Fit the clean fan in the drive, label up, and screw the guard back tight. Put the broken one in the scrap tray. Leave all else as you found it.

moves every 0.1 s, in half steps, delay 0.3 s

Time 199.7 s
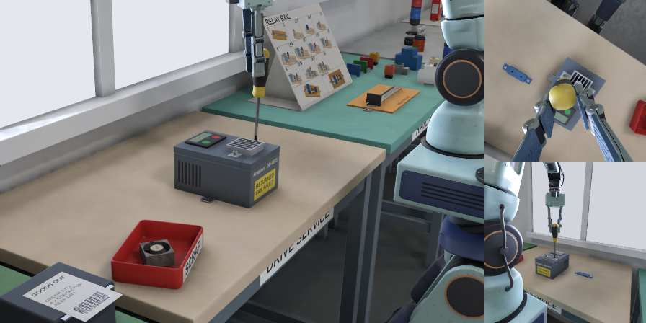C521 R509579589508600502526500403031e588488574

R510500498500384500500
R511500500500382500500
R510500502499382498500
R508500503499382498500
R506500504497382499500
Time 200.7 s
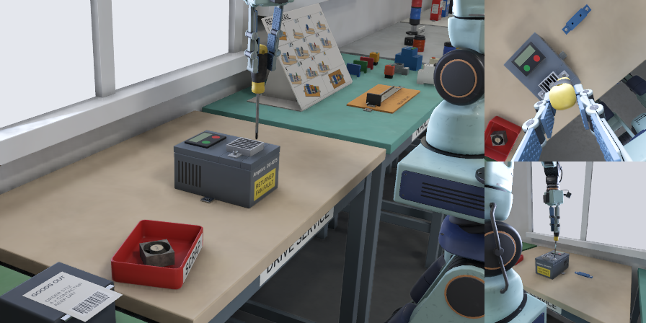C521 R513577590495600506578500563031e599485568

R495502509500382500500
R494502507500382500500
R494500507500382500500
R494500505500382500500
R492500501500382500500e482506532
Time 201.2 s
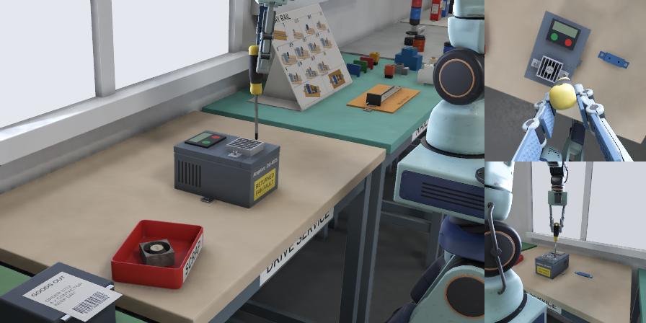C521 R512577592493600498477500597031e600485569

R491500500500382500500
R491500500498382501500
R492502497498390501500
R495508498501434502500
R499514498501478502500
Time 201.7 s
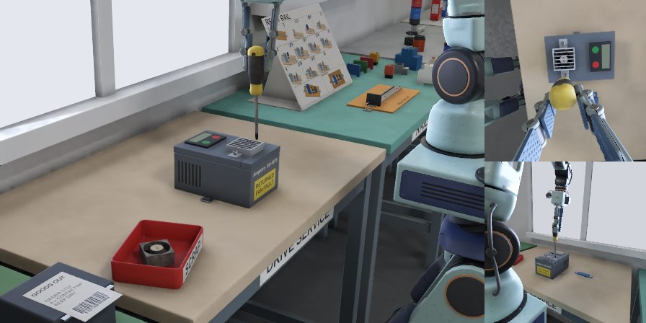C521 R510577593499600493402501520031e595486576

hold
R500514500
hold
hold
R499506498
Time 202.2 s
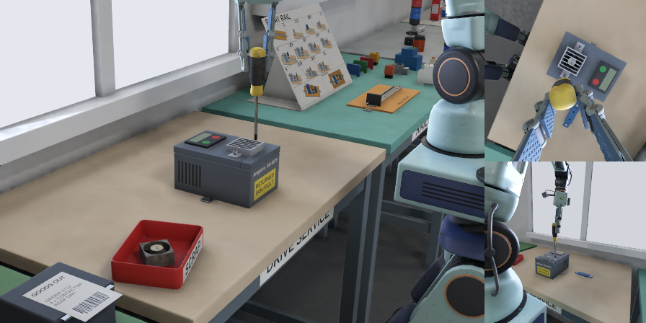C521 R510578592501600493402500479031e592487580

R498498496
R499496498
R500498500
R500508500
R500514500
R500510500
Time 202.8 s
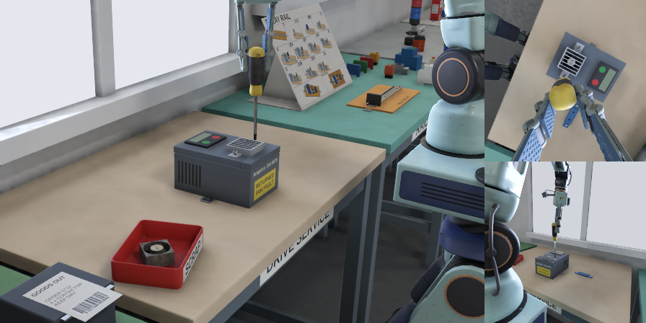C521 R509577592502600493402500479031e592488579

hold
hold
R503508503500548500500
R506508504500596500500
R508508503500612500500
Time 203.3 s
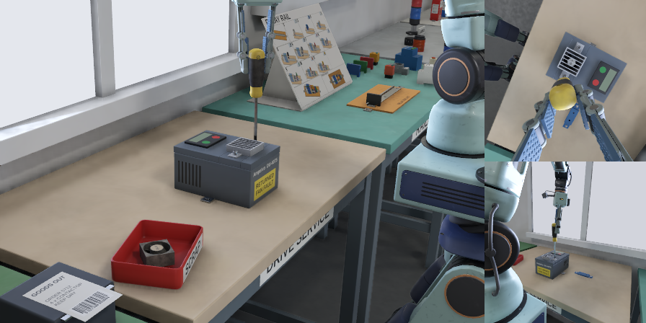C521 R509579592501600493402500479031e592488580

R509508500501614497500
R508508499501614497500
R509508496501616497500
R509508496501616497500
R506508495499616498500
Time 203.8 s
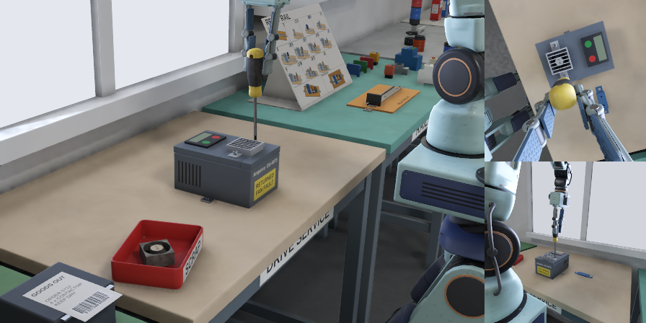C521 R511579593495600494422500562031e596486574

R506508493499616498500
R503508492499616498500
R503508492499616498500
R500508491499616498500
R499508492499614498500
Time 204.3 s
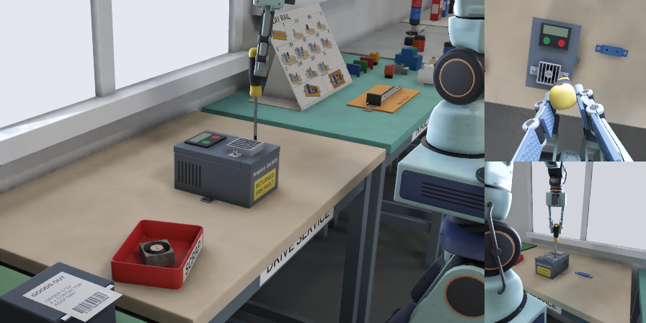C521 R513579591492600502518500598031e600485568

R497508493499616498500
R496508495497616499500
R494508496498616501500
R492508497500614500500
R491508500500616500500
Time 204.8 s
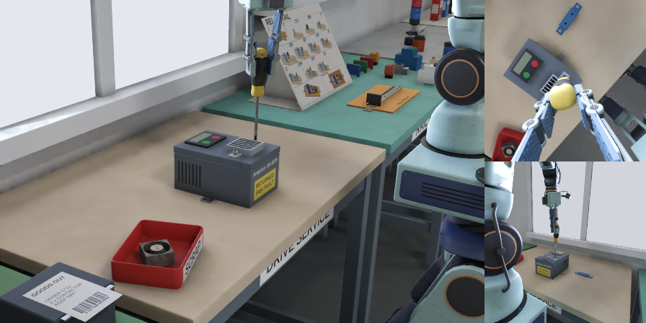C521 R512579589497600508595500530031e598485568

R492508501498616501500
R493508503498616501500e478508519
R494508505500616500500
R494506505500604500500
R499496503500538500500
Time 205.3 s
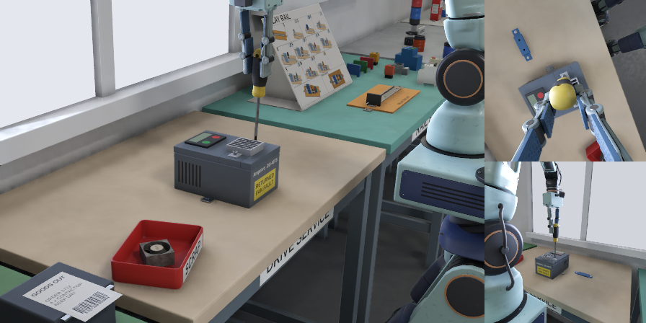C521 R510579588506600506571500430031e591487572

R501486497500466500500
R506484495501422502500
R507494497500400500500
R507500497500392500500
R508502499499390498500
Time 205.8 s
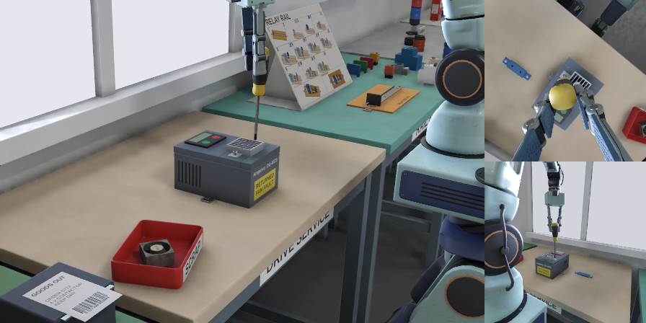C521 R509577589507600504546500411031e589488573

R511500500499390498500
R508502503498392501500
R506502504498392501500
R507500506499390498500
R505500506502390499500
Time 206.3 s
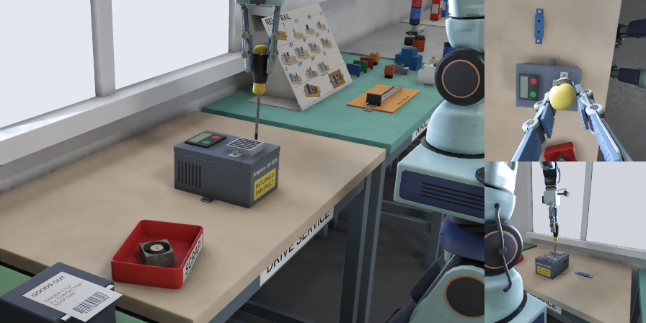C521 R512577588501600508600500493031e595486570

R503502507500390500500
R501500508500390500500
R500500509500388500500
R500502509499390498500
R499502507499398498500
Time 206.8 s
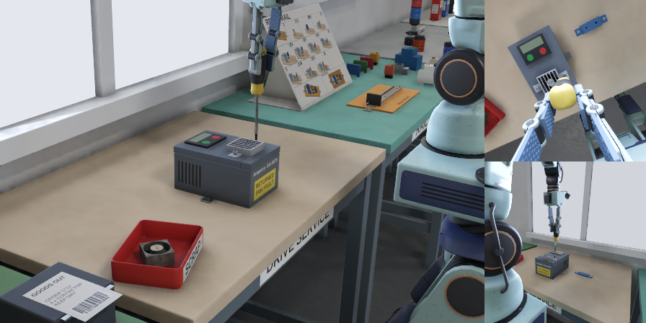C521 R513577590494600504557500582031e600485567

R498508505500436500500
R498514501501478502500
hold
hold
hold
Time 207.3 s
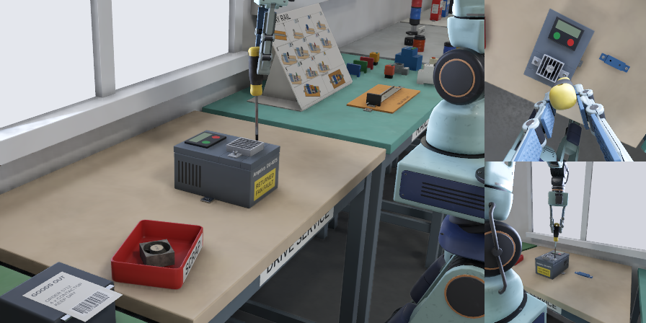C521 R513578592493600498480500598031e599485569

R500514500
hold
R501506502
R501498502
R501496502
R500498500502500499500
R499508498
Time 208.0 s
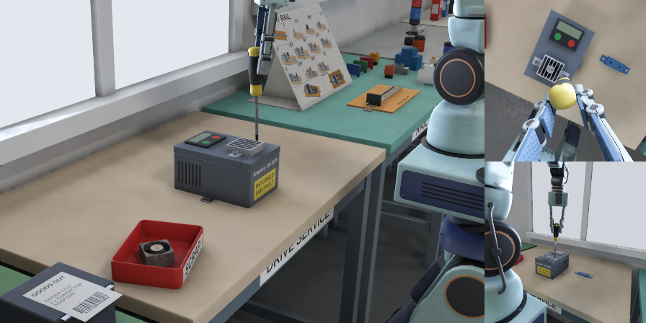C521 R513578592492600498479500598031e599485569

R500514500
R500512500
hold
R500512500
hold
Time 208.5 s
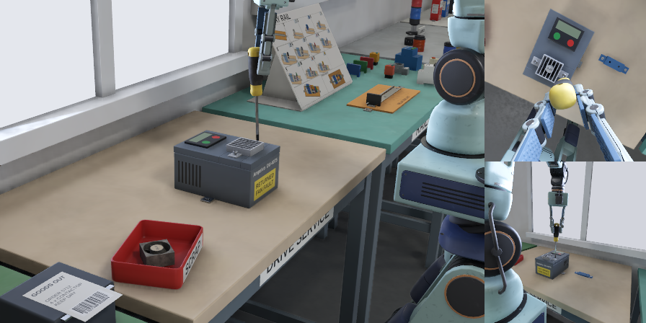C521 R513578592492600499479499598031e599485569

hold
R502504499
R502496499
hold
hold
R499506498
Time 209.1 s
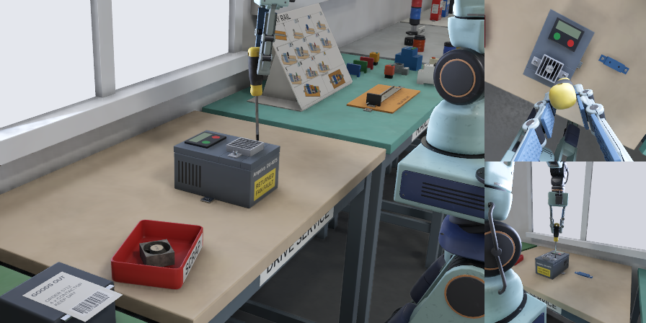C521 R513578592492600499479500598031e599485569

R499514498
R500512500
hold
hold
R500494500
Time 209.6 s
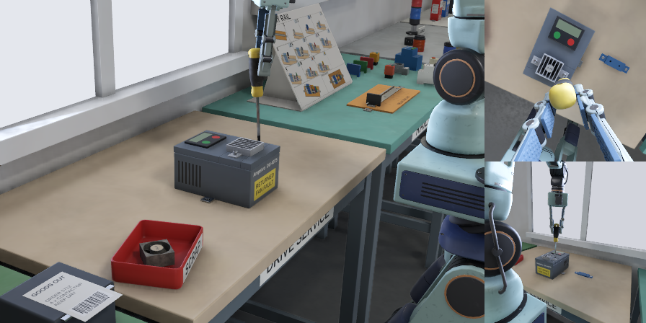C521 R513579592493600499480500598031e599485569

R501480502
R500466509498508501500
R495460518498520501500
R492466532496536500500
R490476546496552500500
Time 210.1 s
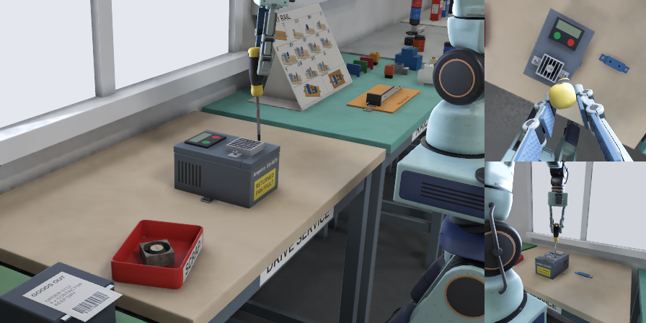C521 R513577592493600499480500598031e600485569

R486488557495562502500
R484500562495568502500
R485508564492572501500
R485514564492572501500e480510538
R485520564492570501500
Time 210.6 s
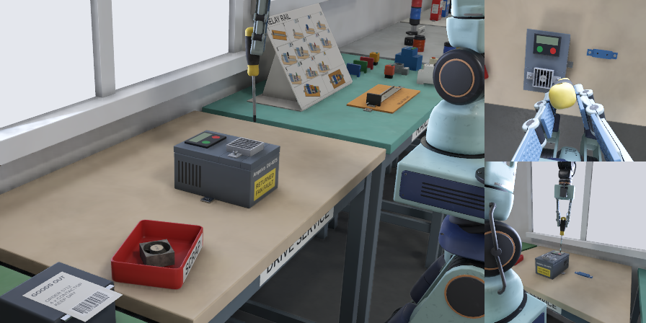C521 R511570602491600498518504598031e598485572

R485524564492572501500
R486526561492572501500
R486524561492572501500
R485524564492570501500
R485526564491570500500
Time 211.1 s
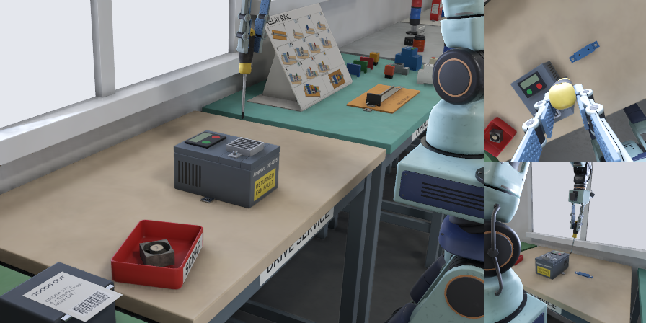C521 R506574620489599496576511564031e591488582

R485526564491572500500
R485526564489572500500
R485526564489572500500
R485526564489570500500
R486526561489570500500
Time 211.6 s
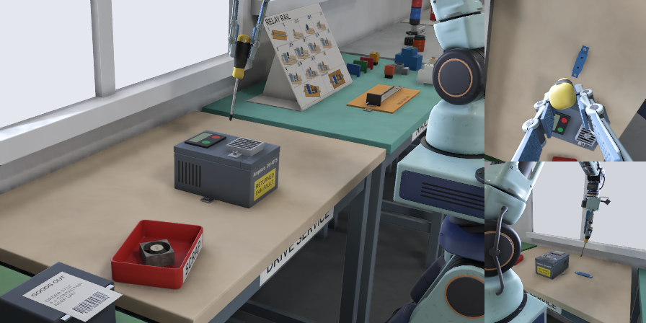C521 R502581637486599496599514501031e583493591

R487524563489572500500
R485524564489572500500
R485526564489570500500
R486530557489564500500
R488532551489558500500
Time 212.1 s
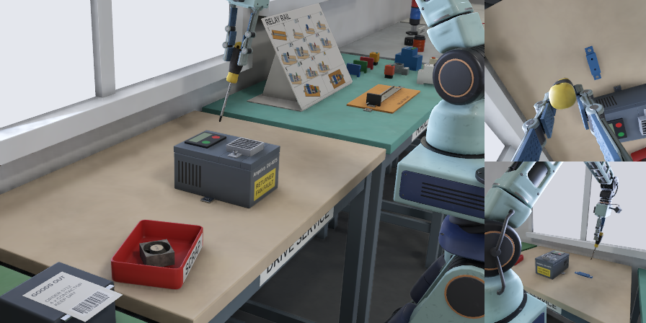C521 R498588655483598495577510437031e574501601

R491538539494544501500e485530529
R494544527496528500500
R499542512498514501500
R504538505
R515532504
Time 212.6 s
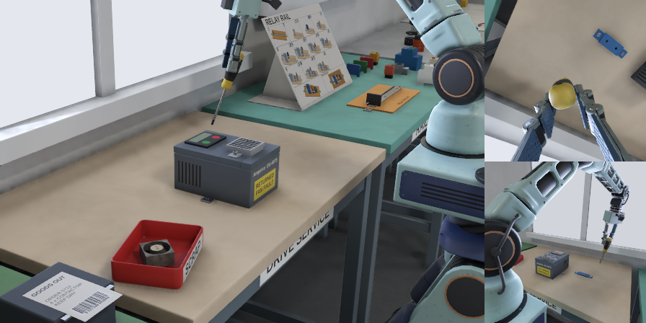C521 R495597669481598495530501405031e567512610

R525528506500500500500
R537528510
R549538511
R554552513
R557556514
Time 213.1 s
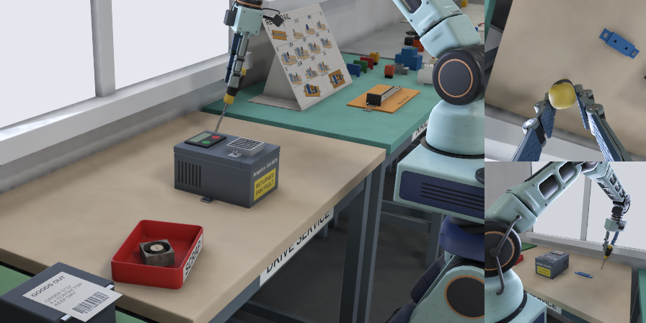C521 R497607672480598495524500403031e567513612

R554560513
R547564512
R537570510
R530568508
R522560505
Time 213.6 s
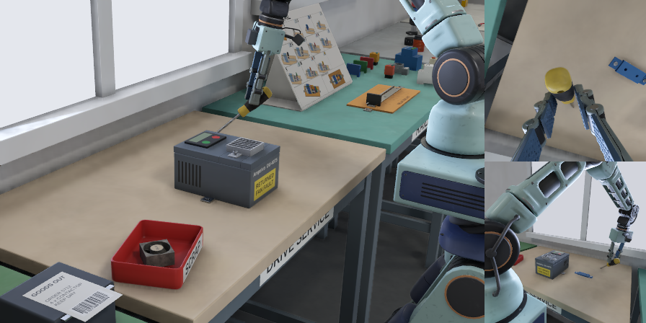C521 R512621675480598495524500403031e572513615

R515546504
R510532502
R504518500
R502508499
hold
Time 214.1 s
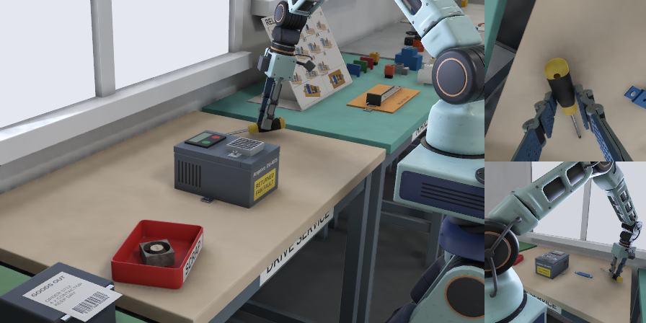C521 R519637677480598495524500403031e573518621

hold
R500502500499500498527
hold
hold
hold
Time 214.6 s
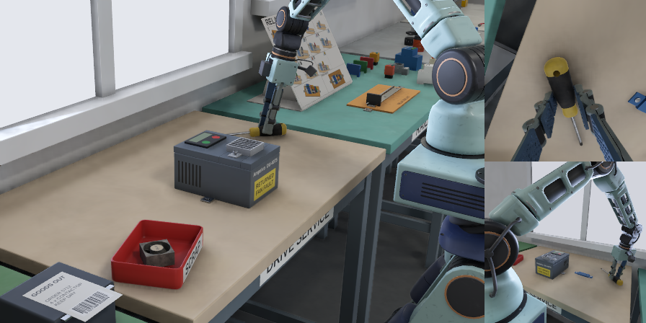C521 R520640677480598495524500403031e573518622

hold
hold
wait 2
R504504500501502502492
R508508499501504502500
R511510500499504503500
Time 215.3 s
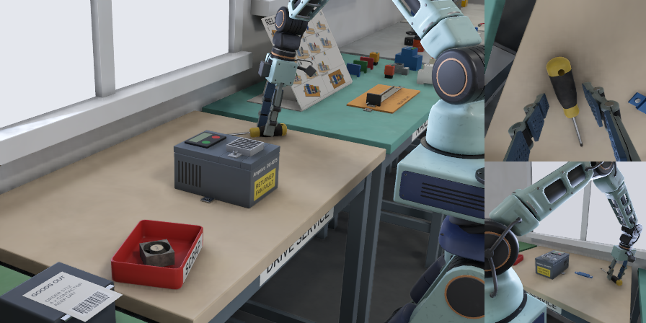C521 R520640677481598495524500403058e572519622

R508510499
R506506499500502500500
hold
R500500500
hold
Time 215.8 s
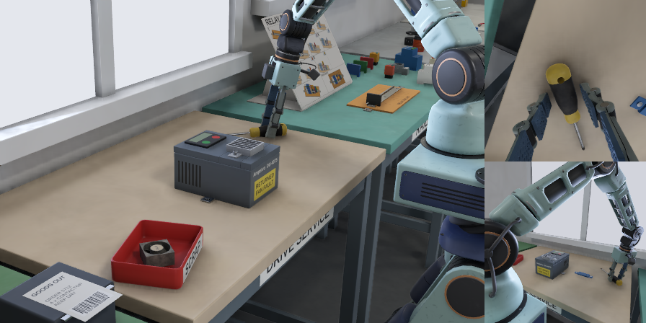C521 R522642677479598495522500402050e574519622

R500500500500500500476
R500500500
hold
hold
hold
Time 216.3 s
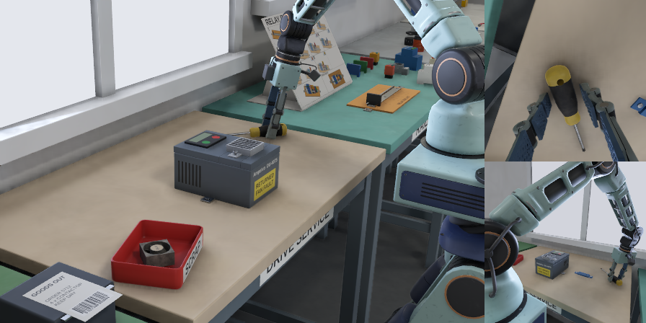C521 R522642677479598496521500402047e574518622

hold
hold
R500500500500500500490
hold
hold
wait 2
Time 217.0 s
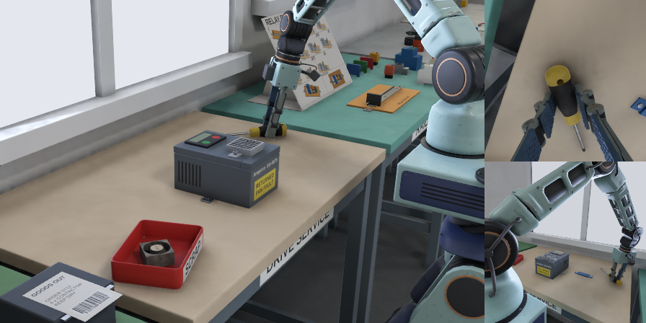C521 R522642677479598496521500402032e574518622

R500480500
R501460497
R502442486505494496500
R504436470511486491500e506450451
R507434447519476485500
R513436426525468478500
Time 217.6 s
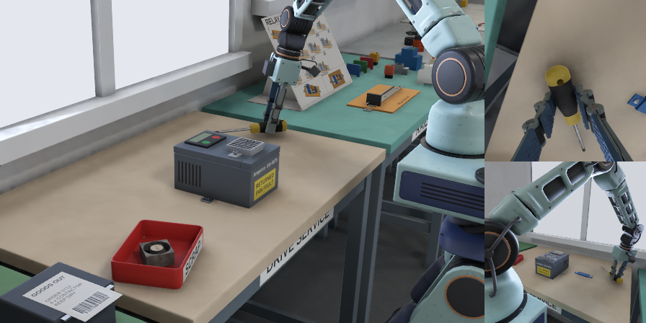C521 R523638677479598496521500402032e574516621

R514438410528460470500
R516442400530456464500
R517444398528456461500
R515442397528456459500
R513444398524458456500
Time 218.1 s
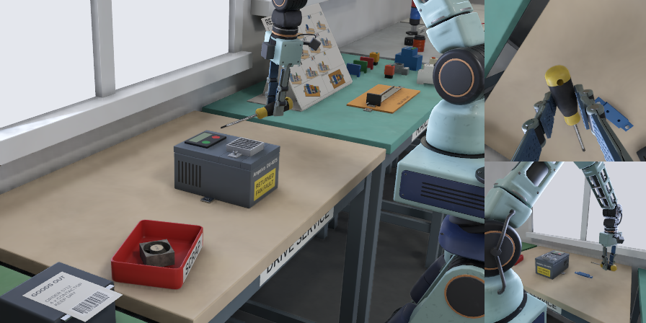C521 R525620661495599512546513412032e575500598

R512450405519464459500
R502462418514472467500
R494476428509480476500
R485488439501490488500
R479492448493496499500
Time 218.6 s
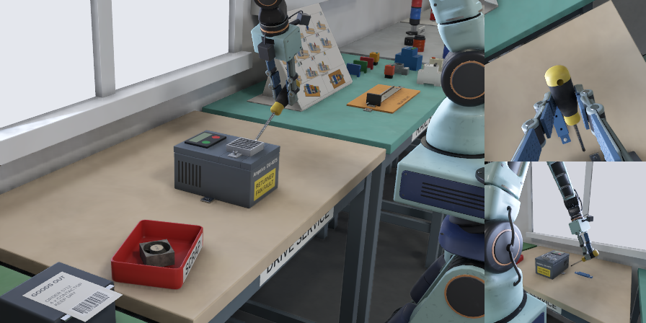C521 R529605633520590539581507441032e578491573

R477488453482500508500
R475480454473500514500
R472472453463500521500
R471470451458500523500
R472472453456500524500
